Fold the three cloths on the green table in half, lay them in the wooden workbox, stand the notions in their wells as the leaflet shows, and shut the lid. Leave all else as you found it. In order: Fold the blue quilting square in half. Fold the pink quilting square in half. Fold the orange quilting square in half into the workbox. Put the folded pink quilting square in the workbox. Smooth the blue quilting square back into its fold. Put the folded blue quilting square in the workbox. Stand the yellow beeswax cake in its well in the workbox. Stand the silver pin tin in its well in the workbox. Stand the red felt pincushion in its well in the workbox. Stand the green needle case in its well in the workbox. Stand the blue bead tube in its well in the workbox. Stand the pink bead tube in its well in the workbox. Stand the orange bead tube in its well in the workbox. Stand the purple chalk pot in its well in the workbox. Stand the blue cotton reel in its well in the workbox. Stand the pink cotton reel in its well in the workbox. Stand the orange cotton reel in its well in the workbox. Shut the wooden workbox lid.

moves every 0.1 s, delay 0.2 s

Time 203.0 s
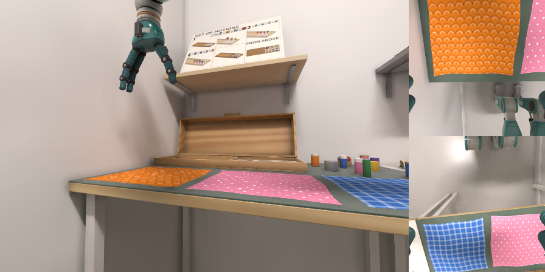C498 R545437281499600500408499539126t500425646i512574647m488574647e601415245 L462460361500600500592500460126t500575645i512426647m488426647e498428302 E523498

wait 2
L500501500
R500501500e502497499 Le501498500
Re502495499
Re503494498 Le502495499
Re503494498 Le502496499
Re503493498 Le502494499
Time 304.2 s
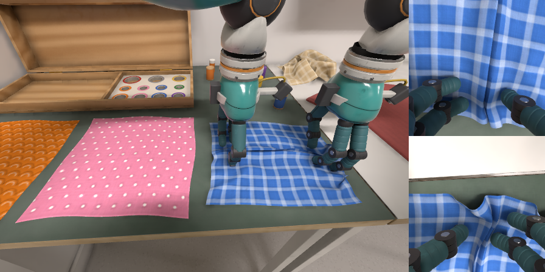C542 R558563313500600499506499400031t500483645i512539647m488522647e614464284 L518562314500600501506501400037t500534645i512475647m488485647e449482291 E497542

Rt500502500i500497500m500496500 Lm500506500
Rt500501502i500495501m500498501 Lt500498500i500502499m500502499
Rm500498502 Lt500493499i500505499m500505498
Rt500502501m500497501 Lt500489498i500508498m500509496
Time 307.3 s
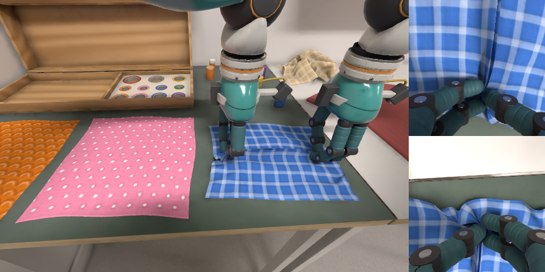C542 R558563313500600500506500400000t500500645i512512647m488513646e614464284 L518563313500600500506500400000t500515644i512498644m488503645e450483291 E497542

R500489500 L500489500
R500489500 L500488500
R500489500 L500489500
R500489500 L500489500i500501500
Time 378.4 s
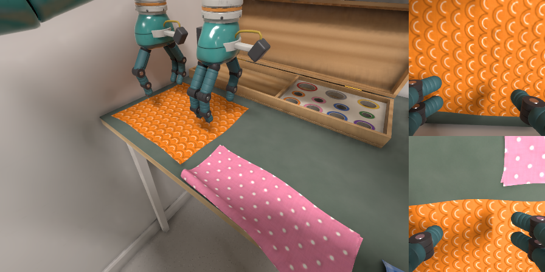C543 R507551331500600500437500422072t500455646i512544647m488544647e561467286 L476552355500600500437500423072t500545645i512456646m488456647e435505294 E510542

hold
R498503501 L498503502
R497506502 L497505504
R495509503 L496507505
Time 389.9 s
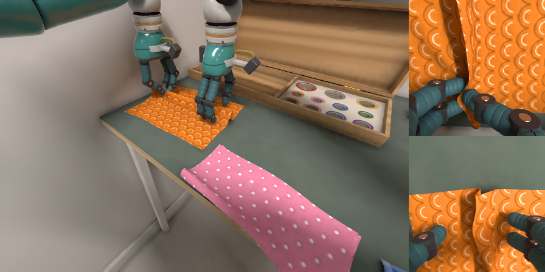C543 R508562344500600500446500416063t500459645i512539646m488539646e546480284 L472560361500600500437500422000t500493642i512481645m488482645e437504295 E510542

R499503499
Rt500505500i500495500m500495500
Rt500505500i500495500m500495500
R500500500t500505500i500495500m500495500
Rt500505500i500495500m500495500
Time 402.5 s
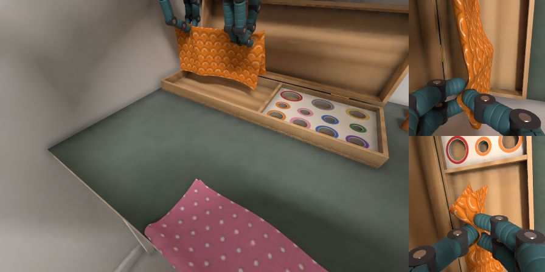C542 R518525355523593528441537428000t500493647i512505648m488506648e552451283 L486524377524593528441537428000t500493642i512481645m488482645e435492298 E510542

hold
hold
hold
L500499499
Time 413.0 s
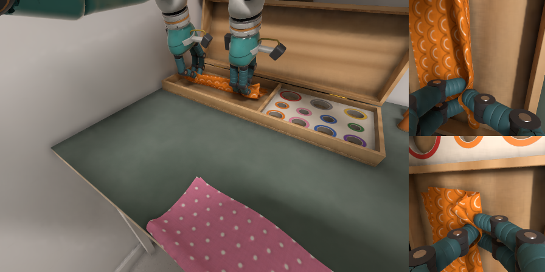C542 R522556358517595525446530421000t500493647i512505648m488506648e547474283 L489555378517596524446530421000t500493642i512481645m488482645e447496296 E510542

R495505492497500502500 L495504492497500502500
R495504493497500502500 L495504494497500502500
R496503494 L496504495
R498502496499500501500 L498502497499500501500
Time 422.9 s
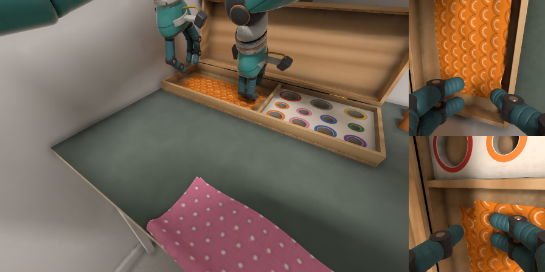C542 R531558363529586543451552430027t500478645i512521647m488521647e552474283 L487543373519594529447534423027t500523646i512479647m488480646e436503294 E510542

R502500505
R502499504
hold
R500494501
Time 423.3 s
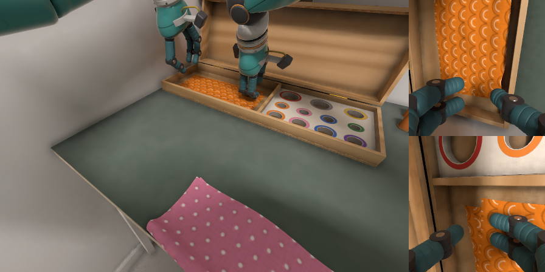C542 R532558366529586543451552429027t500478645i512521647m488521647e550476283 L487543373519594529447534423027t500523646i512479647m488480646e436503294 E510542

R499488500
R498482498
R497479495e508478503
R494477493
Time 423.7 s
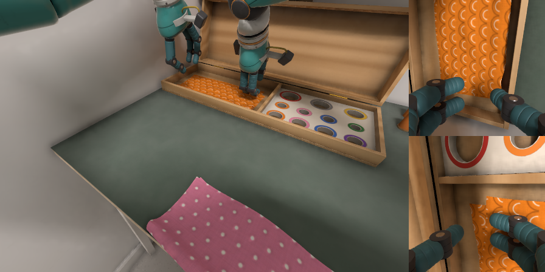C542 R532555367529586543451552430027t500478645i512521647m488521647e550474283 L487543373519594528447534423027t500523646i512479647m488480646e436503294 E510542

R493478492
R494488493
R498495498
hold
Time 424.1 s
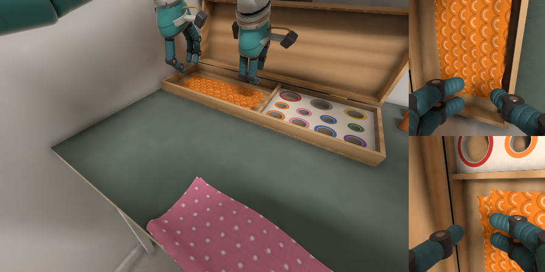C542 R530546364529586543452552430027t500478645i512521647m488521647e554465284 L487543373519594529447535423027t500523646i512479647m488480646e436503293 E510542

hold
R500503499
R501507499499500500500
R501510498499500501500
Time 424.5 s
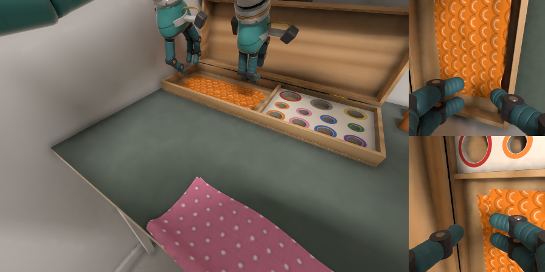C542 R529545363529586543451552429027t500478645i512521647m488521647e554464284 L487543373519594528447534423027t500523646i512479647m488480646e436503293 E510542

R501511498499500501500
R501512498498500501500
R501513498
R501514498499500501500
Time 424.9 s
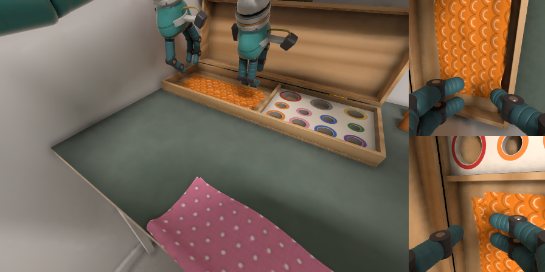C542 R530548362528586542451550429027t500478645i512521647m488521647e554466284 L487543373519594528447534423027t500523646i512479647m488480646e436503293 E510542

R501513498498500501500
R501512498498500501500
R501512498499500501500
R501510498499500501500
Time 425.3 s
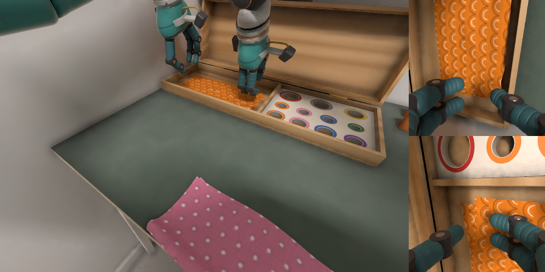C542 R530554362527588539450548428027t500478645i512521647m488521647e553471284 L487543373519594528447534423027t500523646i512479647m488480646e436503293 E510542

R501507499
hold
R500502500
hold
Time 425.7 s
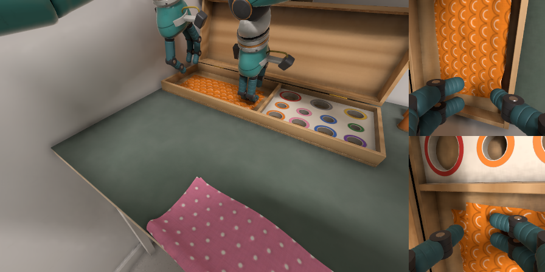C542 R530558361526589538449546427027t500478645i512521647m488521647e553474283 L487543373519594529447534423027t500523646i512479647m488480646e436503293 E510542

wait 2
R500501500
R500502500
hold
Rm500501500
R501502502
R501502503
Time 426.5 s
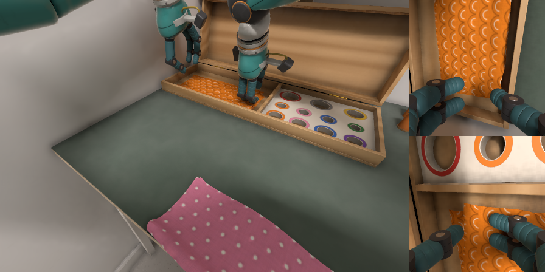C542 R530559361526589538450546427026t500478645i512521646m488520646e553474283 L487543373519594529447535423027t500523646i512479647m488480646e436503294 E510542

R502501504
R503501505i500502501m500502501
R502501505
R502501504500500500500m500503501
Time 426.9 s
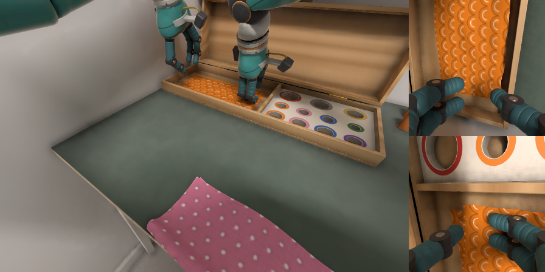C542 R531559362526589538450546427026t500478645i512520646m488520646e552475283 L487543373519594528447534423027t500523646i512479647m488480646e436503294 E510542

hold
hold
hold
R501502502i500502500
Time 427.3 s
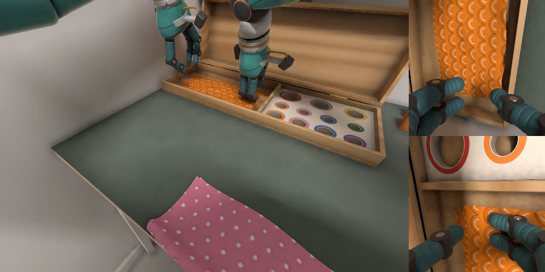C542 R531559363526589538450546427027t500478645i512521647m488521646e551476283 L487543373519594528447534423027t500523646i512479647m488480646e436503294 E510542

R502502504
R502501505
R502501505501500500500
R502501505501500499500
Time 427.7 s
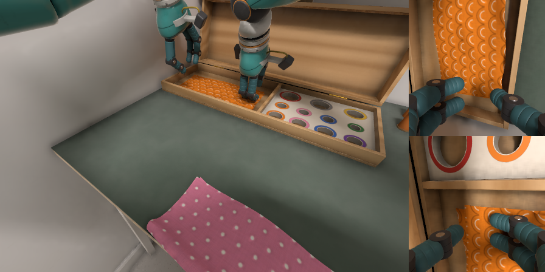C542 R532559364526589538450546427027t500478645i512522646m488521646e550477283 L487543373519594529447534423027t500523646i512479647m488480646e436503294 E510542

R501501505501500499500
hold
R501501502i500500501
R501496502
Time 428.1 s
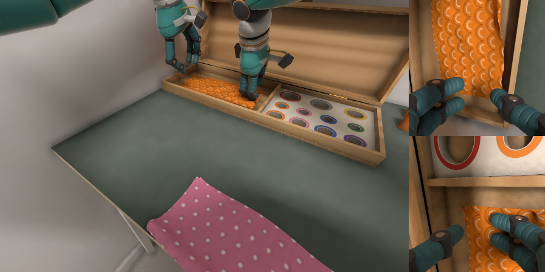C542 R532559366526588538450547427027t500478645i512522646m488522646e548478282 L487543373519594529447534423027t500523646i512479647m488480646e436503294 E510542

R500490501
R498482499500500500500m500500501
R495478495499500501500i500499499m500499500e508478504
R490476493497500502500e506477503
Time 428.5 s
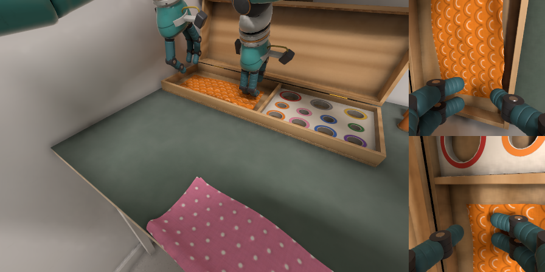C542 R532556366526588539450547427028t500478645i512522647m488523647e549477283 L487543373519594528447534423027t500523646i512479647m488480646e436503293 E510542

R488477491496500502500
R486481489496500502500
R487483491498500502500
R492491494
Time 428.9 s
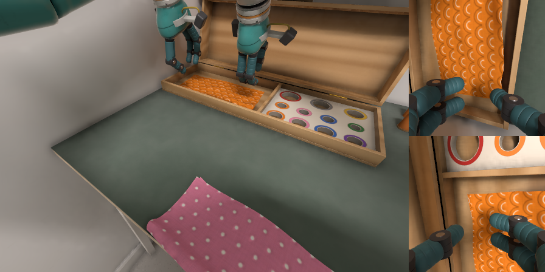C542 R528546363524590535449543425027t500478645i512521646m488522647e552468284 L487543373519594528447534423027t500523646i512479647m488480646e436503294 E510542

hold
hold
hold
B499500500
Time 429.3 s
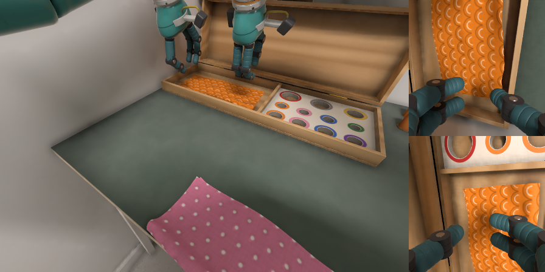C542 R525543361523591534448541425027t500478645i512521646m488522647e553464284 L487543373519594529447534423027t500523646i512479647m488480646e436503294 E510542

B493502496
B482506490
B469510482
B458514476
B449517471
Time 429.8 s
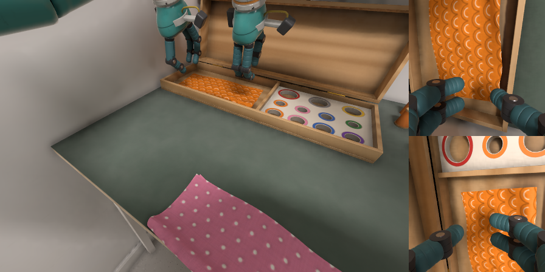C542 R529542358523591534448541425027t500478645i512521646m488522647e557462280 L491542369519594528447534422026t500523646i512479647m488480646e440501290 E510542

B443519468
B440520465
B440521465
B443520467
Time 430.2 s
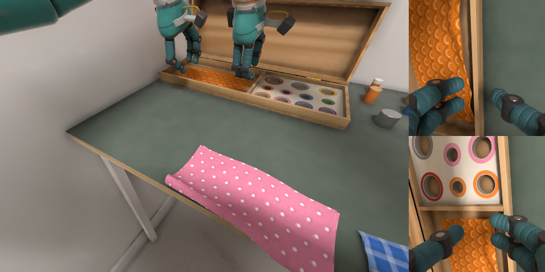C542 R529542358523591534447541426027t500478645i512521646m488522647e556463281 L491542371520594528445534424026t500523646i512479647m488480646e439502292 E510542

B448517470
B457514475
B467511481
B479507488
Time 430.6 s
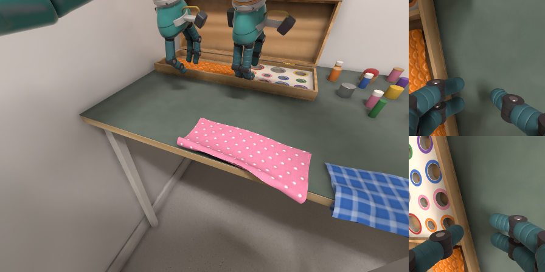C541 R531539360524591534447541426027t500478645i512521646m488522647e557460283 L493539372520594528445535424026t500523646i512479647m488480646e441499295 E510542

B491503495
hold
hold
hold
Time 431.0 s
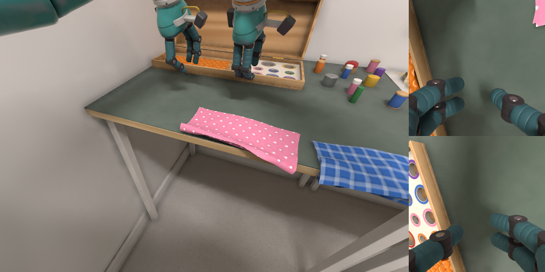C542 R532547361523591534448541425027t500478645i512521646m488522647e560468284 L494547372520594529447535423026t500523646i512479647m488480646e443507294 E510542

hold
hold
hold
hold
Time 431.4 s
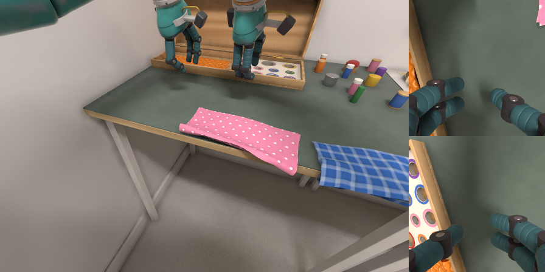C542 R523544365523591534449541425027t500478645i512521646m488522647e552465288 L485544377519594529447535423026t500523646i512479647m488480646e435504298 E510542

hold
hold
R500501492501499500500t500496500i500505500m500504499 L501501492501499499500t500504500i500496500m500495501
R501503484501498499500t500489500i500511500m500510499 L501502484502498499500t500510500i500489500m500489501
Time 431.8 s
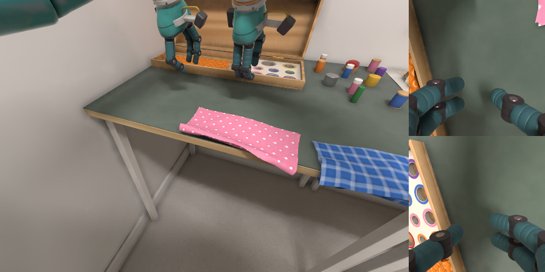C542 R523544365523591534449541425027t500478645i512521646m488522647e552466288 L485544377519594528447534423026t500523646i512479647m488480646e435504298 E510542

R502503478502498499500t500490500m500509500 L501504479503497499500i500490500m500490500
R502503475502497499500 L502504476503497498500
R503504471502496498500 L503505472503497498500
R503505468503496498500 L503505469504497498500
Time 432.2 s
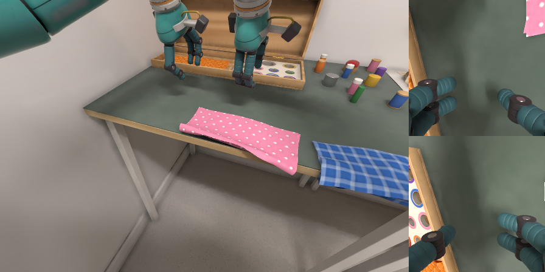C542 R524545358523590537451544424045t500468645i512530646m488530646e557462288 L486545370520593532450538422044t500531646i512470647m488470647e431510294 E510542

R503505465503496498500m500501500e516486497 L503505467504496498500m500499500
R502505464503496498500e513488497 L503505465504496498500
R502506463503496498500e512491497 L504505464504496498500
R503506462503496498500e511494497 L504506464504496497500
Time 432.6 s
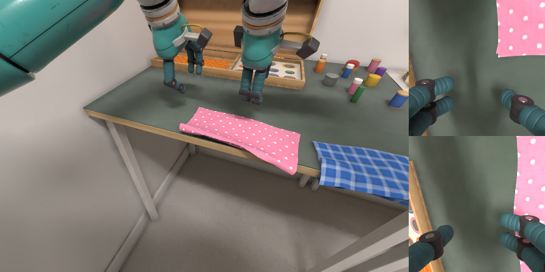C542 R525547344523588543457548424048t500467645i512532646m488531647e566457287 L487547357521590539456544422047t500533646i512468647m488469646e426520285 E510542

R502506462503496498500e509496497 L504506464504496497500
R502506464503496498500e506499498 L503505465504496498500
R502506465502496499500 L503506466504496498500
R502506467502496499500 L503506468504496498500
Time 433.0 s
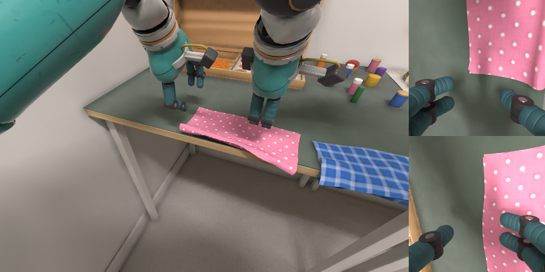C542 R526549328522585549463553424048t500467645i512532646m488532647e570454286 L488549341522586546462551423047t500533646i512468647m488468646e422530274 E510542

R502504470503497498500 L503504471504496498500
R502504473502497498500 L503504474503497498500
R501504477502497499500 L502504478502498499500
R501503481502498499500 L502503482502498499500
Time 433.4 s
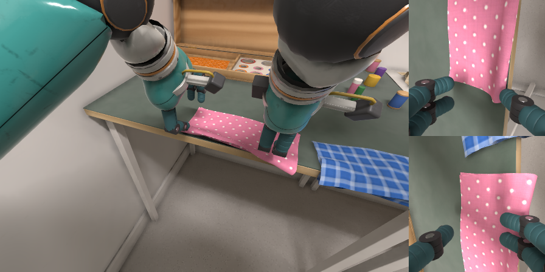C542 R527551314521582553469557424048t500467645i512532646m488532647e572455285 L489551328521582552469557424047t500533646i512468647m488468646e420536264 E510542

R501502488 L501502489
hold
hold
hold
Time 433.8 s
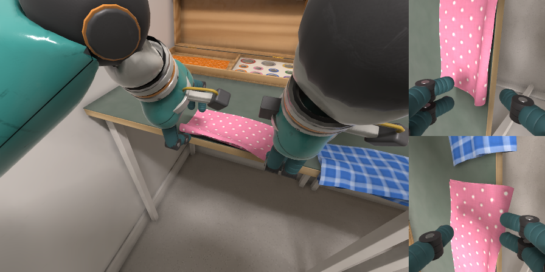C542 R527552308521581555471559425048t500467645i512532646m488532647e572457286 L490552322521581555471559424047t500533646i512468647m488468646e419539258 E510542

hold
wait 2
L500500501
hold
hold
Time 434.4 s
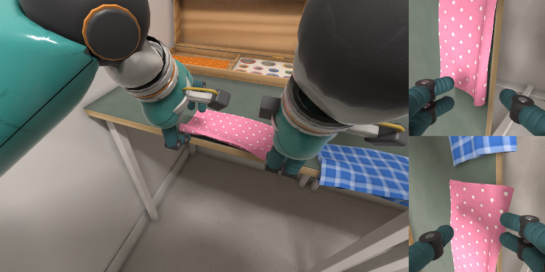C542 R527552308521581555471559425048t500467645i512532646m488532647e572457286 L490552322521581555471559424047t500533646i512468647m488468646e419539257 E510542

hold
R499503498
R499505497
R498508495501500499500
R497509494502500499500
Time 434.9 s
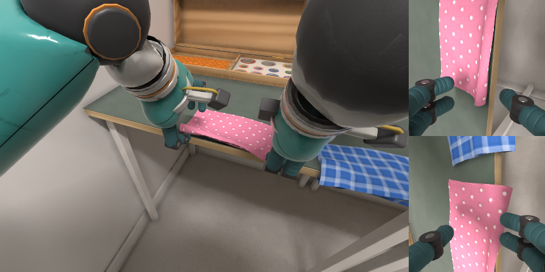C542 R527553307521581555471559425048t500467645i512532646m488532647e572457286 L490552322521581555471559424047t500533646i512468647m488468646e419539258 E510542

R497511493
R498511494502500500500
R498512495
R499512497
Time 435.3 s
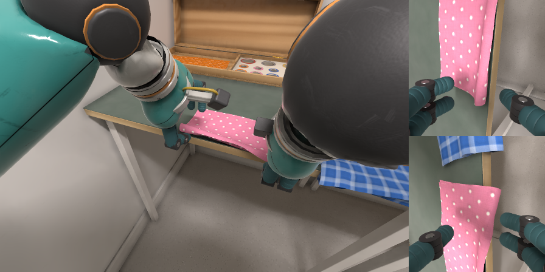C542 R526557305522579557472561426048t500467645i512532646m488532647e569462286 L490552322521581555471559424047t500533646i512468647m488468646e419539258 E510542

R501511501500500499500
R502510503
R502508506
R503505507
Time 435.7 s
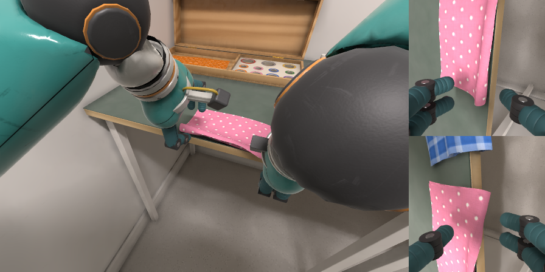C542 R526562304522579558472562427048t500467645i512532646m488532647e568466287 L490552322521581555471559424047t500533646i512468647m488468646e419539258 E510542

R503503508
R503502506
hold
R500501501
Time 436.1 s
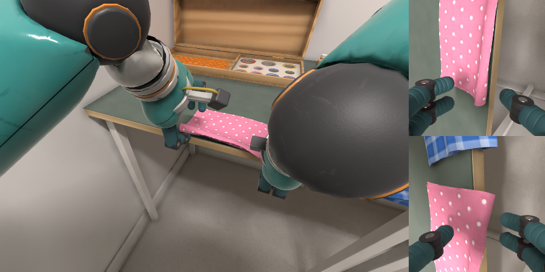C542 R527564307522579558472562426048t500467645i512532646m488532647e568468286 L490552322521581555471559424047t500533646i512468647m488468646e419539258 E510542

hold
R500500500
Rt500504500i500496500m500496500
Rt500505500i500495500m500495500
Rt500505500m500495500
Rt500505500i500495500m500495500
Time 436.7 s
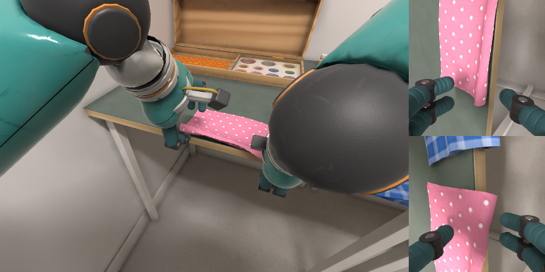C542 R528564308522579558472562426047t500468645i512531646m488531647e569468286 L490552322521581555471559424047t500533646i512468647m488468646e419539258 E510542

Rt500505500i500495500m500495500
Rt500505500i500495500m500495500
Rt500505500i500495500m500495500
Rt500505500i500495500m500495500
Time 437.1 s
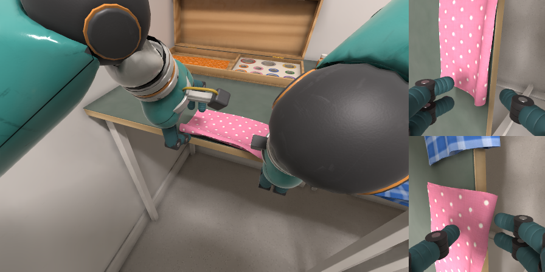C542 R528564308522579558472562426034t500474645i512525646m488525647e569468286 L490552322521581555471559424047t500533646i512468647m488468646e419539258 E510542

Rt500505500i500495500m500495500
Rt500505500i500495500m500495500
Rt500505500i500495500m500495500
Rt500505500i500495500m500495500
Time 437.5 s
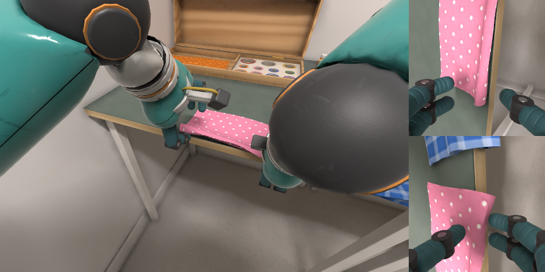C542 R528564308522579558472562426022t500480645i512520646m488519647e568468286 L490552322521581555471559424047t500533646i512468647m488468646e419539258 E510542

Rt500505500i500495500m500495500
Rt500505500i500495500m500495500
Rt500505500i500495500m500495500
Rt500505500i500495500m500495500
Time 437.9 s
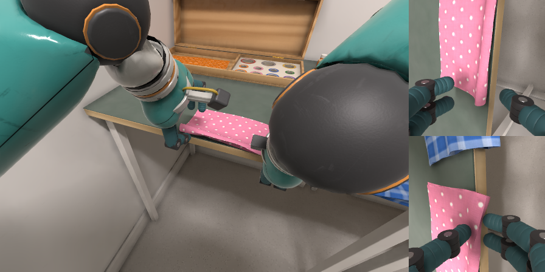C542 R528564308522579558472562426011t500486645i512514646m488513647e568468286 L490552322521581555471559424047t500533646i512468647m488468646e419539258 E510542

Rt500505500i500495500m500494500
Rt500505500i500495500m500494500
Rt500506500i500495500m500494500
Rt500507499i500494499m500492499
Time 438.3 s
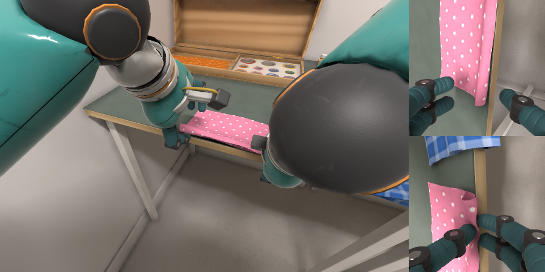C542 R528564308522579558472562426000t500491646i512509647m488508647e568468286 L490552322521581555471559424047t500533646i512468647m488468646e419539258 E510542

Rt500502499i500493499
Rt500507497i500495498m500493497
Rt500511496i500493497m500491496
Rt500515494i500491496m500489495
Rm500489495
hold
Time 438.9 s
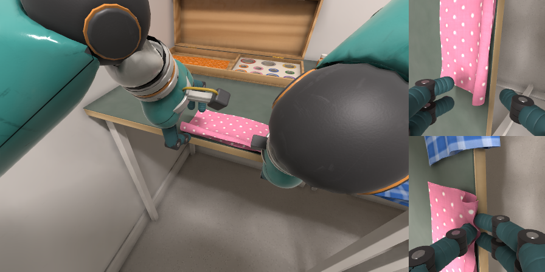C542 R528564308522579558472562426000t500493647i512506648m488506649e568468286 L490552322521581555471559424047t500533646i512468647m488468646e419539258 E510542

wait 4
R500497500e499495501
R500495500499500501500e500492501
R500493501
R501492502499500500500
R501492503498500501500
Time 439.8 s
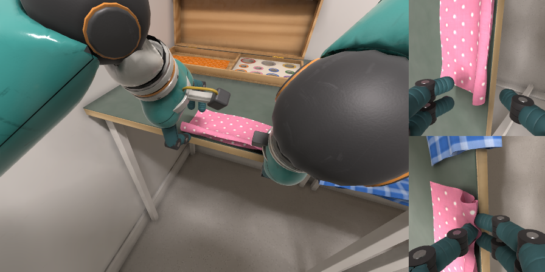C542 R528563308522579557471561426000t500493647i512506648m488506649e568466287 L490552322521581555471559424047t500533646i512468647m488468646e419539258 E510542

R502492504497500501500
R502492505497500501500
R502492506498500501500
R503492506498500501500
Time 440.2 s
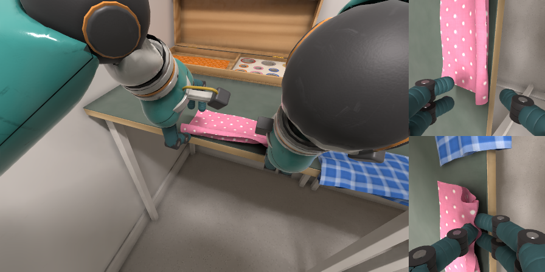C542 R528559309521581554471558424000t500493647i512506648m488506649e570462286 L490552322521581555471559424047t500533646i512468647m488468646e419539258 E510542

R503493505498500501500
R502494505498500501500
R502495504498500500500
R501497503
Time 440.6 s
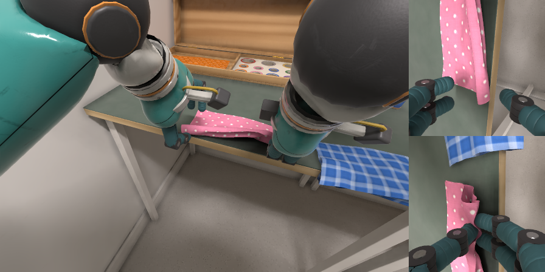C542 R529556311520583552470556422000t500493647i512506648m488506649e573458286 L490552322521581555471559424047t500533646i512468647m488468646e419539258 E510542

hold
hold
hold
L501502501
L503504503498500501500
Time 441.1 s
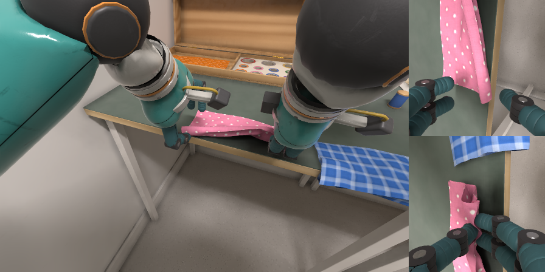C542 R529555312520584551470555422000t500493647i512506648m488506649e574456285 L490552322521581555471559424047t500533646i512468647m488468646e419539258 E510542

L504506504497500502500
L505506505496500502500
L505508506496500501500
L505508506496500501500
